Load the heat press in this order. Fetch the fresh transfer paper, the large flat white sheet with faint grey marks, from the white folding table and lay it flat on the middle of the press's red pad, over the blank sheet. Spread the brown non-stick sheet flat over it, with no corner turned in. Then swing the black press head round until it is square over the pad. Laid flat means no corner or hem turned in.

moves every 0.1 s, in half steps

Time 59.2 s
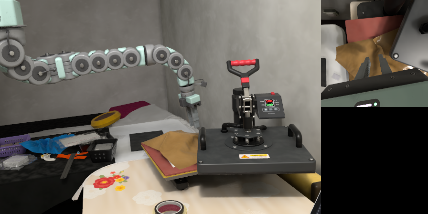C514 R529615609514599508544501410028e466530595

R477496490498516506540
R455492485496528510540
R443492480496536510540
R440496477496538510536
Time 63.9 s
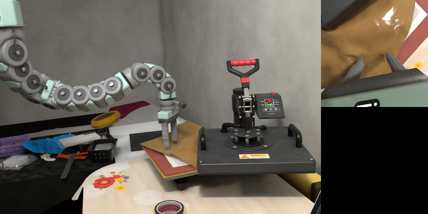C514 R501625591501600500456500410070e448559577

R512444505500480500500e507446538
R509452508499478502500e506452539
R506464505499480502500e508464531
R503478503e503478518
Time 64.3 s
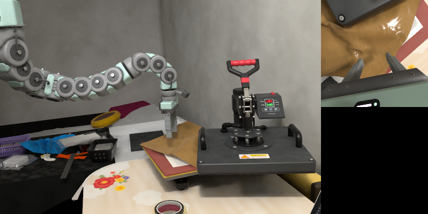C514 R503616593500600500470500405070e450550584

R502492501
hold
hold
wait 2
R500500497
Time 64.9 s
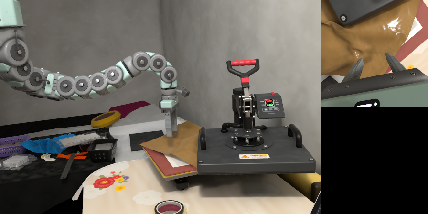C514 R503615592500600500470500405070e450548585

hold
hold
hold
R521498513501494496460
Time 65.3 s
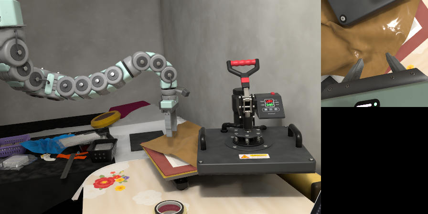C514 R503615592500600500470500405070e450548585

R544496525502486491460e523490525
R569492539501480487460e527472548
R583490548502474483500e530450557
R590488549501470477460e527454548
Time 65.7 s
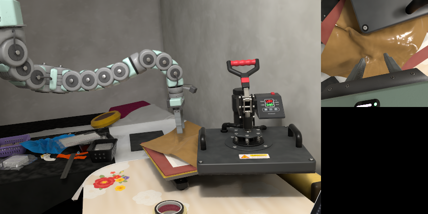C514 R516614600507600502484503401053e456543593

R586494541500470476460e523474525
R580502530500472476464e520500507
R573510523500474476500e516516500
R564520518500478479500
